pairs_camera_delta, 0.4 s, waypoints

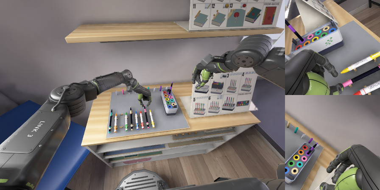R 261 -56 485, 0 69 73, -14 -72 68, 13, tips 20 24 125, 21 61 126, 5 43 114, -9 34 64, -20 35 59. L 17 61 664, 3 84 54, -99 9 -9, 3, tips 21 -32 125, 21 -63 125, 5 -37 69, -9 -34 64, -20 -36 59. Base. Camera 585, 0 -70 -72

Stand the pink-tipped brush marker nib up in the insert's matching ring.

R: position x=+0 y=+0 z=+0 grip=+1 thumb thumb_x=+0 thumb_y=+1 thumb_z=+0 index index_x=+0 index_y=+0 index_z=+0 middle middle_x=+0 middle_y=+0 middle_z=+0 ring ring_x=+0 ring_y=+0 ring_z=-1 little little_x=+1 little_y=-1 little_z=+1 | L: position x=+3 y=+53 z=+6 rotation rx=-14.1 ry=+1.1 rz=-1.2 thumb thumb_x=+0 thumb_y=+0 thumb_z=+0 index index_x=+0 index_y=+0 index_z=+0 middle middle_x=+0 middle_y=+0 middle_z=+0 ring ring_x=+0 ring_y=+1 ring_z=+0 little little_x=+1 little_y=+0 little_z=+1 | base forward=+0 left=+0 turn_left=+0.0
